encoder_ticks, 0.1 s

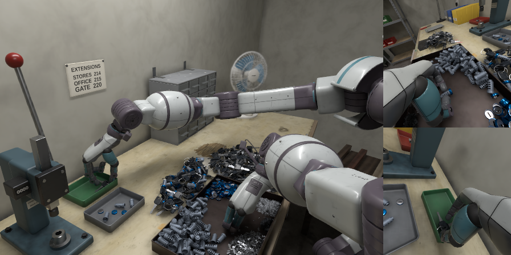R joints 105 42 -63 70 56 -69 30, 970 -346 778, -10 0 -100, 99 -7 -10, 16, tips 21 32 153, 23 84 155, 9 54 92. L joints 125 17 -107 124 52 -103 159, 602 -78 751, 17 -21 -96, -71 -71 3, 3, tips 25 -42 132, 27 -75 133, 9 -55 80. Torso joints 285. Camera 882 465 1290, -25 -89 -38, -97 26 3
3245,2520,1332,2844,2681,1262,2386,16,21,32,153,23,84,155,9,54,92,3472,2241,830,3453,2638,882,3855,3,25,-42,132,27,-75,133,9,-55,80,285

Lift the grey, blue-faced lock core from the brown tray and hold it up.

3245,2520,1332,2842,2681,1262,2386,16,21,33,154,23,83,155,9,55,93,3471,2241,829,3452,2636,883,3854,2,25,-43,132,27,-75,133,9,-55,79,285
